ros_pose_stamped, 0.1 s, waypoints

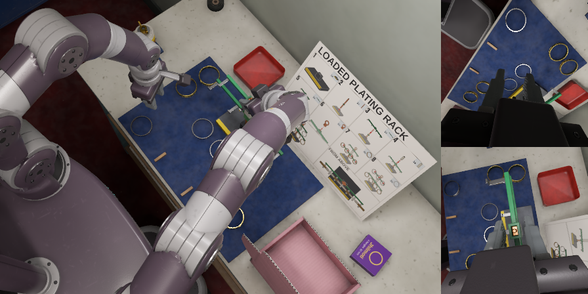R 569 96 230, 2 58 -81, 100 -1 2, 31. L 375 245 250, 0 -1 -100, 88 48 0, 32. Base. Camera 165 -273 1387, 21 26 -94, 78 -62 1
right_pose: {position: {x: 0.5689, y: 0.0956, z: 0.2304}, orientation: {x: -0.676, y: -0.670, z: -0.224, w: 0.211}}
right_gripper: {position: 0.0315}
left_pose: {position: {x: 0.3749, y: 0.2450, z: 0.2504}, orientation: {x: 0.510, y: 0.860, z: -0.002, w: 0.003}}
left_gripper: {position: 0.0316}
base: {forward: 0.0000, left: 0.0000, turn_left: 0.000}

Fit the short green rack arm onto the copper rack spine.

right_pose: {position: {x: 0.5688, y: 0.0894, z: 0.2343}, orientation: {x: -0.677, y: -0.669, z: -0.224, w: 0.209}}
left_pose: {position: {x: 0.3749, y: 0.2453, z: 0.2505}, orientation: {x: 0.514, y: 0.858, z: -0.001, w: 0.004}}
base: {forward: 0.0009, left: -0.0003, turn_left: -0.001}
